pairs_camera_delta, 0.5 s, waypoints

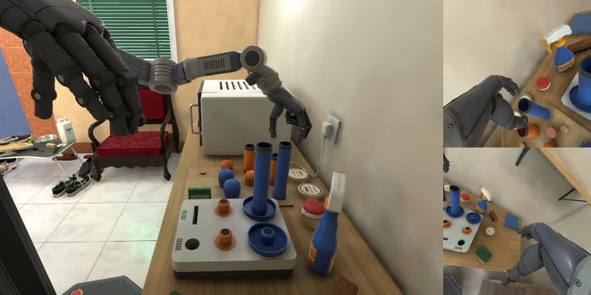R -146 -37 257, 0 90 43, 97 11 -23, 96, tips 15 -12 123, 21 106 124, 4 106 125, -13 107 122, -28 104 102. L 189 -34 691, 1 91 42, -91 -17 37, 57, tips 15 -11 125, 24 -83 126, 7 -83 125, -10 -40 66, -22 -39 60. Base. Camera 488, 0 -90 -43

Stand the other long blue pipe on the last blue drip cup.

R: position x=+0 y=+0 z=+0 thumb thumb_x=+0 thumb_y=+0 thumb_z=+0 ring ring_x=+0 ring_y=+0 ring_z=+0 | L: position x=+0 y=+36 z=+16 grip=-40 thumb thumb_x=+0 thumb_y=-19 thumb_z=+0 index index_x=+0 index_y=+22 index_z=+0 middle middle_x=+0 middle_y=+21 middle_z=+0 ring ring_x=+0 ring_y=+0 ring_z=-1 little little_x=+0 little_y=+0 little_z=+0 | base forward=+0 left=+0 turn_left=+0.0
